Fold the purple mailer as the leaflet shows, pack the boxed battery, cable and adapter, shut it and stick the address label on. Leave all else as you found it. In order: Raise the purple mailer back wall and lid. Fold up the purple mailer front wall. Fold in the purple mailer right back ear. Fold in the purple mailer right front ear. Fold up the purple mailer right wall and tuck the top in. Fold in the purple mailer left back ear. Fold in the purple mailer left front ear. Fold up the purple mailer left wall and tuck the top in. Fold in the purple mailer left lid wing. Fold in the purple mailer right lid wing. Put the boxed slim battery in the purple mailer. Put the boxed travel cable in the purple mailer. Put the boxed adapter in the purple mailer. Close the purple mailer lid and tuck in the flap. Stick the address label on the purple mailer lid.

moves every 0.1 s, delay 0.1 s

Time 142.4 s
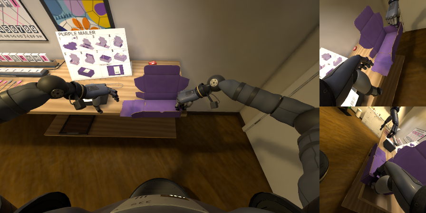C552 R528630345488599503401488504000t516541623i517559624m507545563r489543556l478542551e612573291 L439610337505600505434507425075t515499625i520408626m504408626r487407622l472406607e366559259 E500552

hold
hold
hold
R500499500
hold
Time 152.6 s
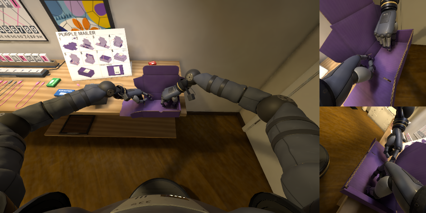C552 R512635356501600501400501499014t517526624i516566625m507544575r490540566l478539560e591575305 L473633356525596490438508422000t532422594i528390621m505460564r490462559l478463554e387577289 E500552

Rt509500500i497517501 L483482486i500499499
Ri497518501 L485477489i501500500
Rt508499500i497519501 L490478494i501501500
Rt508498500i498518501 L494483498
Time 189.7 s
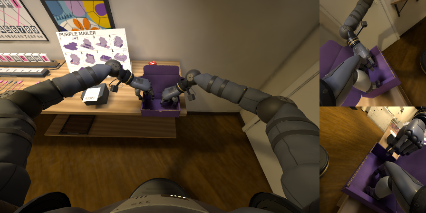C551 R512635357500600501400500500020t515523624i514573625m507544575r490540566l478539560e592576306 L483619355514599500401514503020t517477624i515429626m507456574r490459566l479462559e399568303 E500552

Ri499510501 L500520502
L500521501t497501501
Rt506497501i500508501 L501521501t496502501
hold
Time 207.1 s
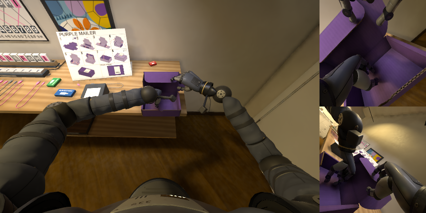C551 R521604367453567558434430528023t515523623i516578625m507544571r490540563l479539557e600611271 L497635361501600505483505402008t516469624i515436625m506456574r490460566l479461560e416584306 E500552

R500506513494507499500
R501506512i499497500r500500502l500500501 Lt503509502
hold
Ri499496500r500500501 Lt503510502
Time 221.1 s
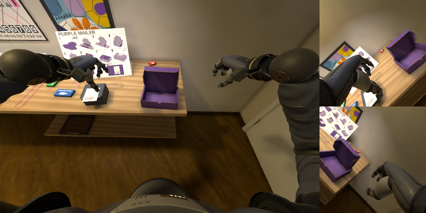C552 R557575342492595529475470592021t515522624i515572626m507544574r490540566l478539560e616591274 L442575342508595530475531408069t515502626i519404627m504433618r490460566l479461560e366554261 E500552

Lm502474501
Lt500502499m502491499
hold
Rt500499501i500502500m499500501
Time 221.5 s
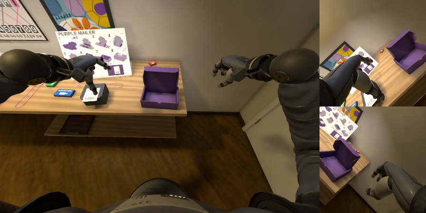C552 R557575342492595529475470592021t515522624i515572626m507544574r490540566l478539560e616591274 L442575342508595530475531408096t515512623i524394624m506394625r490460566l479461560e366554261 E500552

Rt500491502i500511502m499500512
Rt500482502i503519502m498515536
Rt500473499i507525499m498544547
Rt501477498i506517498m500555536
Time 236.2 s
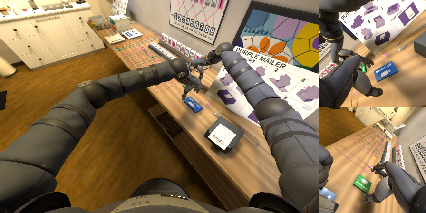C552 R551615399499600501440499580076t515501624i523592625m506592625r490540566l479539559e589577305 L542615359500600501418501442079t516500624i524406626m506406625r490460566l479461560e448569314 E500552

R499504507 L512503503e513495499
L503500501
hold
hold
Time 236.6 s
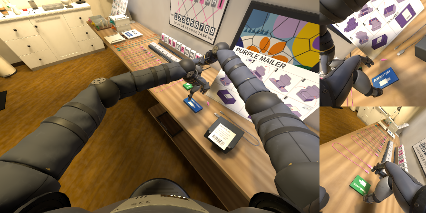C552 R551617403500600500439500579076t515501624i523592625m506592625r490540566l479539559e584575308 L549617360500600500416500446079t516500624i524406626m506406625r490460566l479461560e456567314 E500552

hold
hold
R500508499500503500500 L499508500
R501517498500506500500 L499517500
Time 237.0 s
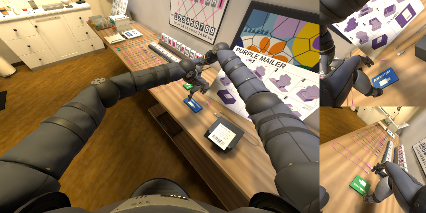C552 R551617403500600500439500580076t515501624i523592625m506592625r490540566l479539559e584575308 L549617361500600500416500446079t516500624i524406626m506406625r490460566l479461560e456567314 E500552

R501526498500507500500 L500525500
R501530499500508500500 L500529501
R500529499 L499529501
R499523499500502500500 L499524500500500500500
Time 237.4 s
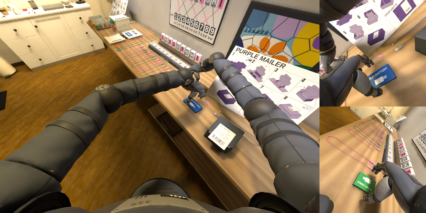C552 R551629402500600500448500586076t515501624i523592625m506592625r490540566l479539559e584581306 L549629361500600500416500446079t516500624i524406626m506406625r490460566l479461560e457572313 E500552

R499517500 L500517499
R500512499 L500511499
R500505500 L500506500
hold
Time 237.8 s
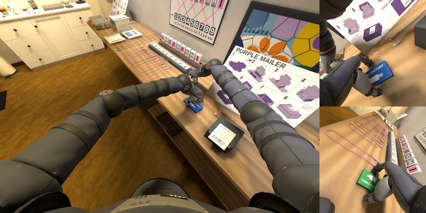C552 R551636402500600500449500586076t515501624i523592625m506592625r490540566l479539559e582584305 L549636361500600500416500446079t516500624i524406626m506406625r490460566l479461560e458577311 E500552

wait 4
L500499500
hold
hold
hold
Rt500510500i500490500m500492500 Lt499490500i500508500m500509500
Rt500514500i500486500m500488500 Lt499486500i500511500m500512500
Rt500513500i500487500m500488500 Lt500487500i500511500m500512500
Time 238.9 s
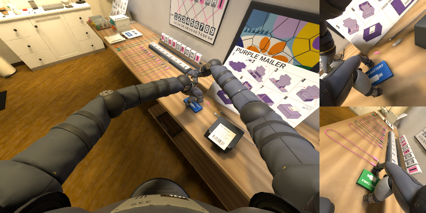C552 R551636402500600500449500586073t515503624i523590625m506591625r490540566l479539559e582584305 L549636361500600500416500446075t515498624i524408626m506408625r490460566l479461560e458577311 E500552

Rt500512500i500488500m500488500 Lt500488500i500511500m500512500
Rt500510500i500495500m500489500 Lt500502500i500511500m500511500
Rt500501500i500499500m500500499 Lt500497500i500501500m500501500r500500499
R500501499t501510499i500497500m500498499r500500498l500500498 Lt501487499i500501500m500502499r500500497l500500498
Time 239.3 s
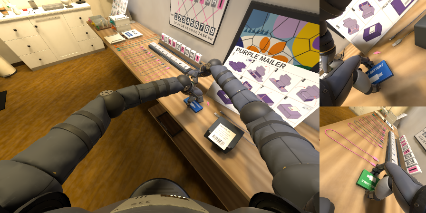C552 R551635402500600500449500586048t515514625i524577625m506578626r490540566l479539559e582584305 L549636361500600500416500446052t515490624i524422626m506422626r490460566l479461560e458577311 E500552

Rt501518497i499493499m500495498r500500497l501500497 Lt502476497i499502499m500503498
Rt502519497i499491499m500492498 Li499506499m500507498r500500497l500500497
Rt502520496i499487498m500489498r500500497l501501497 Lt501480496i499512498m500512497r500500497
Rr500500497 Lr500500497l501499498
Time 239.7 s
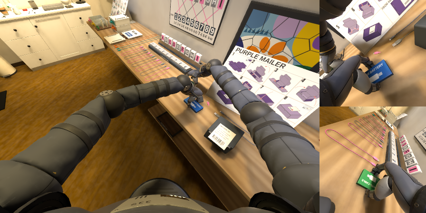C552 R551636402500600500449500586047t515516624i523578625m506579625r490540563l479539557e583584305 L549636361500600500416500446050t516484624i523419625m506419625r490460563l479460557e458577311 E500552

Rl500500498 Lm500513498r500500497l501499498
Rt501520496r500500497l500500498 Li499511499r500500497l501499498
R500496500 L500495500
R500488500r500501497l500501498 L500487500m500511498r500499497l500500498e498490504
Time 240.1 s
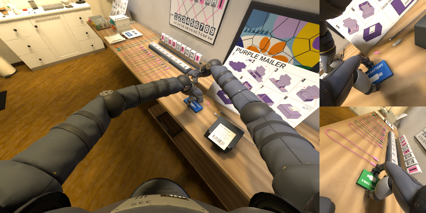C552 R551635402500600500449500586046t515516624i524577625m507578625r490540559l479540554e583584305 L549635361500600500416500446050t515485624i524420625m506420625r490460559l479459554e458577311 E500552

R500476500 L499476500
R499465500 L499465500l500500498
R500459498r500501498l500501499e511484502 L498460499
R500459496e512484501 L494459499r499499499l500499499
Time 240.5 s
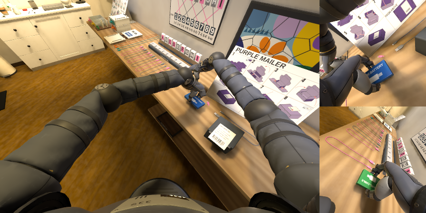C552 R551624402500600500449500586046t515516624i524577625m507578625r490541558l479541552e585581305 L549624361500600500416500446050t515485624i524420625m507420625r490459557l479459552e456572313 E500552

R501464491e514489498 L484464497
R501471483t502520496r499501499l500501499e520495492 L469471495
R502477476 L457477493r500498499
R502480472 L450479491
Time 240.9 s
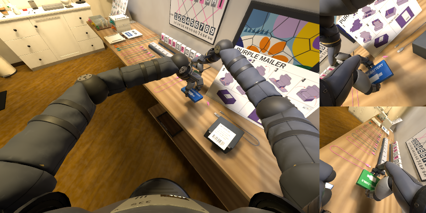C552 R552610396500600500449500586046t515516624i524577625m507578625r490542556l478542551e592576304 L539610359500600500416500446050t515485624i524420625m507420625r490459556l478458552e447564315 E500552

R503481471 L448481490e448491496
R503481471 L448481491e450489493
R503481471 L448481491
R503482470 L447481491
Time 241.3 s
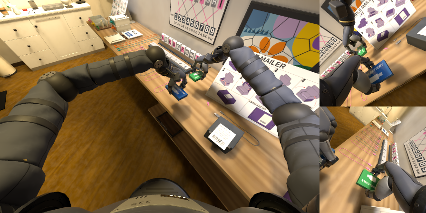C552 R553602384500600500449500586046t515516624i524577625m507578625r490542556l478542551e602576298 L517602355500600501416500446050t515485624i524420625m507420625r490457556l478458551e425561314 E500552

R503481470 L447481491
R503481471 L448481490
R503481471 L448481490
R503481471 L447481491e459489475
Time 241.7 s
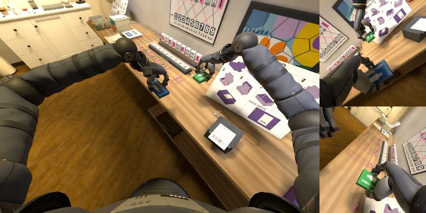C552 R555594371500600500449500586046t515516624i524577625m507578625r490542556l478542551e610575291 L495593351500600500416500446050t515485624i524420625m507420625r490457556l478458551e404558307 E500552

R503481471 L447481492
R503481471 L447481491
R503481471 L448481491
R503482471 L448481491
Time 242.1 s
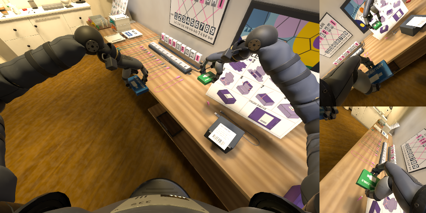C552 R556584357500600500449500586046t515516624i524577625m507578625r490542556l478542551e618572284 L469584347500600500416500446050t515485624i524420625m507420625r490457556l478458551e384554291 E500552

R503481471 L448481491
R502481472e513487487 L449482491e475492469
R502484475e510489489 L455484492e481492472
R502488481 L466487494e487494480
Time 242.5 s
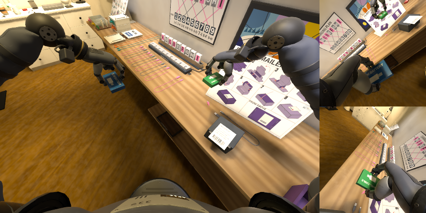C552 R557577346500600500449500586046t515516624i524577625m507578625r490542556l478542551e622569280 L450577343500600500416500446050t515485624i524420625m507420625r490457556l478458551e375552280 E500552

R502494489 L480493497
hold
R500499500 L499499501
hold
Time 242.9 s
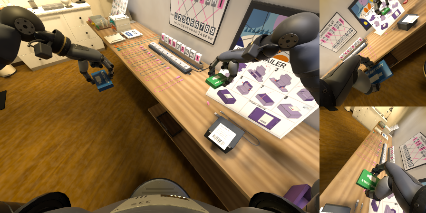C552 R558575342500600500449500586046t515516624i524577625m507578625r490542556l478542551e624567278 L443574342500600500416500446050t515485624i524420625m507420625r490457556l478458551e371550274 E500552

hold
hold
B500500500
B494500500
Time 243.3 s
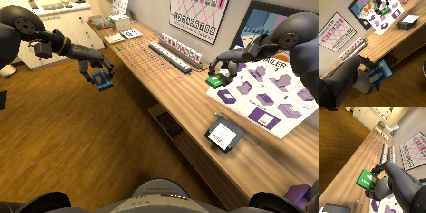C552 R558575342500600500449500586046t515516624i524577625m507578625r490542556l478542551e624567278 L442574342500600500416500446050t515485624i524420625m507420625r490457556l478458551e371550274 E500552

B483500500
B470500496
B459501490
B449501489
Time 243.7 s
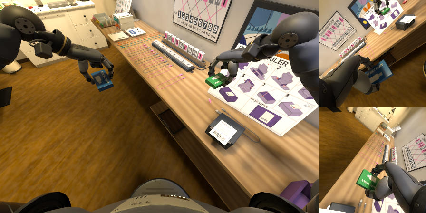C552 R558575342500600499449501586046t515516624i524577625m507578625r490542556l478542551e625567280 L443575342500600499416500446050t515485624i524420625m507420625r490457556l478458551e372550276 E500552

B442502490
B438502491
B437502494
B437502496
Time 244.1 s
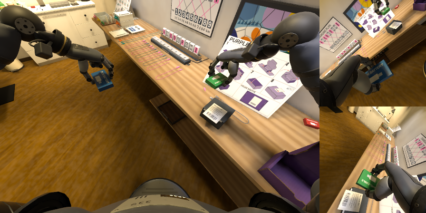C552 R558575342500600500449500586046t515516624i524577625m507578625r490542556l478542551e624567282 L442574342500600500416500446050t515485624i524420625m507420625r490457556l478458551e371550278 E500552

B440503497
B447503498
B456502501
Lt500479496i500509499m499511497l500500499 B466502503
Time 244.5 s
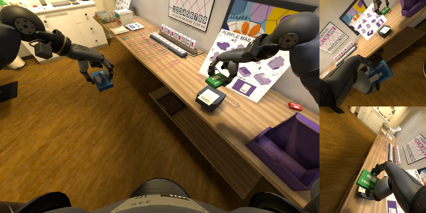C552 R558574342500600500449500586046t515516624i524577625m507578625r490542556l478542551e624567279 L442574342500600500416500446050t515485624i524420625m507420625r490457556l478458551e371551275 E500552

B478502503
B490502502
B498502499
B501502489
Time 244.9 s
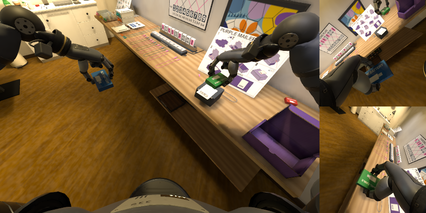C552 R558574342500600500449500586046t515516624i524577625m507578625r490542556l478542551e624567279 L442574342500600500416500446050t515485624i524420625m506420625r490457556l478458551e372550275 E500552

B502502478
R502499499 L501499499 B503502467
L502499499 B503502458
R502500499 B503502449
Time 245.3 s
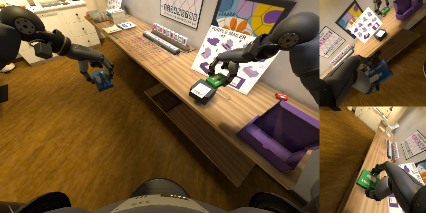C552 R558575342500600500449500586046t515516624i524577625m507578625r490542556l478542551e623567280 L443574342500600500416500446050t515485624i524420625m506420625r490457556l478458551e371550272 E500552

L502500501 B504502442
B505502436
B505502430
R501500500 B505502425
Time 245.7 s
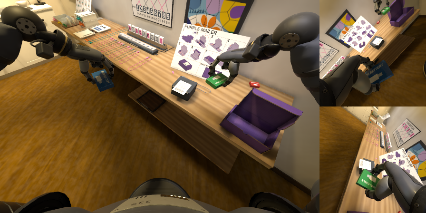C552 R558575342500600500449500586046t515516624i524577625m507578625r490542556l478542551e625567278 L443574342500600500416500446050t515485624i524420625m506420625r490457556l478458551e372550275 E500552

B505502421
R501500499 B506502418
B506502416
B506502415
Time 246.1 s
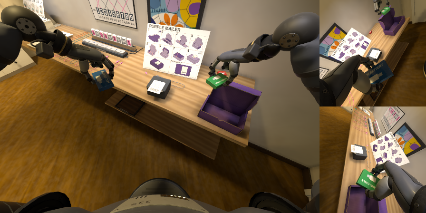C552 R558575342500600500449500586046t515516624i524577625m507578625r490542556l478542551e625567278 L443574342500600500416500446050t515485624i524420625m506420625r490457556l478458551e372550275 E500552

B507502416
L501499499t502479497 B507502419
B506502421
B506502426
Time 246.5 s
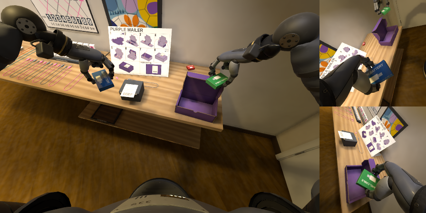C552 R558575342500600500449500586046t515516624i524577625m507578625r490542556l478542551e623567281 L443574342500600500416500446050t515485624i524420625m506420625r490457556l478458551e370550271 E500552

R500499499 B507502433
L499499499 B506503439
B505503446
B504503455
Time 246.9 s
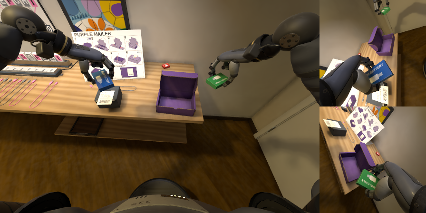C552 R558575342500600500449500586046t515516624i524577625m507578625r490542556l478542551e624567278 L443574342500600500416500446050t515485624i524420625m506420625r490457556l478458551e372550275 E500552

R499499499 L499499499 B504503465
B503503475
R498500500 L498500500 B502503485
R498500501 L498500499
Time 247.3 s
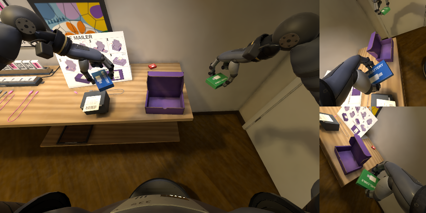C552 R558575342500600500449500586046t515516624i524577625m507578625r490542556l478542551e624567278 L443574342500600500416500446050t515485624i524420625m506420625r490457556l478458551e372550275 E500552

hold
hold
hold
hold
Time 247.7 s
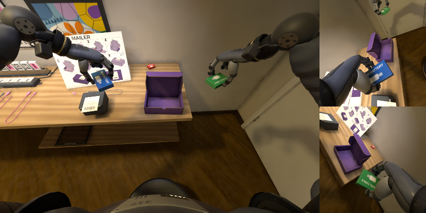C552 R558575342500600500449500586046t515516624i524577625m507578625r490542556l478542551e624567278 L442574342500600500416500446050t515485624i524420625m506420625r490457556l478458551e372550275 E500552

hold
hold
L508505498500496500500 B500500500
L518511496500492500500
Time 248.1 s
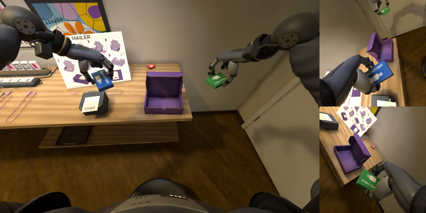C552 R558575342500600500449500586046t515516624i524577625m507578625r490542556l478542551e624567278 L443574342500600500416500445050t515485624i524420625m506420625r490457556l478458551e372550274 E500552

L529519493500487500500
L538524491500483500500
L542527490500482500500
L543528491500481500500
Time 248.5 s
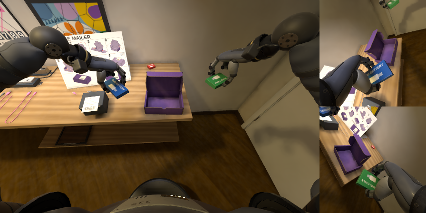C552 R558575342500600500449500586046t515516624i524577625m507578625r490542556l478542551e624567278 L459585338500600499432499427050t515485625i524420625m506420625r490457556l478458551e375553280 E500552

L543528491501480500500
L542527490501480500500
L542527490500481499500e536511535
L543527491500481499500
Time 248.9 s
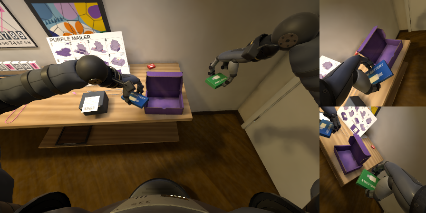C552 R558575342500600500449500586046t515516624i524577625m507578625r490542556l478542551e624567278 L477597334500600500456500410050t515485625i524420625m506420625r490457556l478458551e387558294 E500552

L543528491500480500500
L542528491500480500500
L542527492501481500500
L539526494501482500500
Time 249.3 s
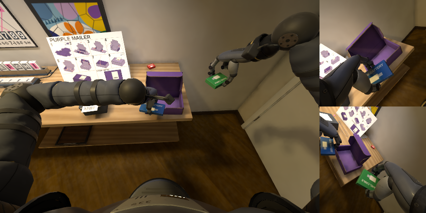C552 R558575342500600500449500586046t515516624i524577625m507578625r490542556l478542551e624567278 L493608331500600500480500402050t515485625i524420625m506420625r490457556l478458551e404564305 E500552

L530520504500486500500
L520513517500491500500e527506507
L509507529500496500500e513498504
L503503537e503496502
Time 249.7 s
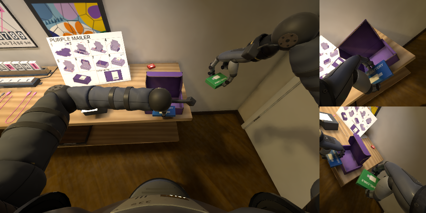C552 R558575342500600500449500586046t515516624i524577625m507578625r490542556l478542551e624567278 L505616337500600500499500400050t515485625i524420625m506420625r490457556l478458551e423571312 E500552

L500500540e502495502
Rt503521496m499491498r500501500 L500500540e503495502
L500504536e505497502
L500509529
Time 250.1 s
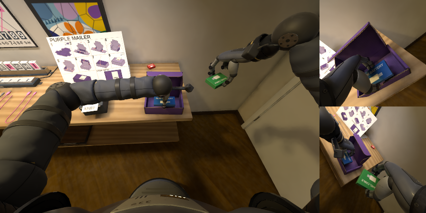C552 R558575342500600500449500586046t516516624i524577625m506577625r490543556l478542551e624567278 L505618354500600500499500400050t515485625i524420625m506420625r490457556l478458551e425569313 E500552

L500516519
L500521510
L500524503
Rt501521496 L499524501
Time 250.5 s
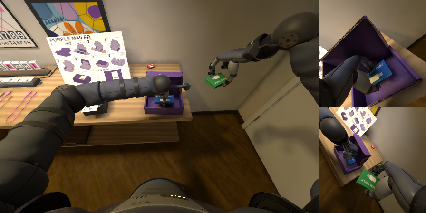C552 R558575342500600500449500586046t517516624i524577625m506577625r490543556l478542551e624567278 L506625360500600500499500400050t515485625i524420625m506420625r490457556l478458551e427572312 E500552

L499521500
L500516500
L500511499
L500506499
